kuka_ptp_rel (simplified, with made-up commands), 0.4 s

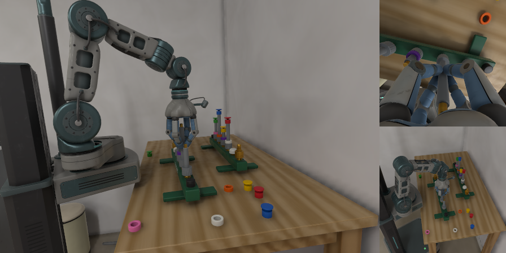R joints 120 -117 5 116 0 59 141, 297 -162 973, 0 0 -100, -81 -59 0, 10, tips 0 -13 157, 14 0 157, 0 15 158, -15 0 157. Torso joints 580. Base. Camera -64 -806 1150, 52 84 -16, 85 -53 -6

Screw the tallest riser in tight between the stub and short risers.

PTP_REL {A1 1.13, A2 -0.85, A3 0.56, A4 -0.66, A5 0.16, A6 0.07, A7 24.12}
GRIP(2.4)
SET_thumb({thumb_x 0.0, thumb_y -30.3, thumb_z 21.1})
SET_index({index_x 42.2, index_y 0.0, index_z 35.4})
SET_middle({middle_x 0.0, middle_y 45.2, middle_z 37.4})
SET_ring({ring_x -44.2, ring_y 0.0, ring_z 36.4})
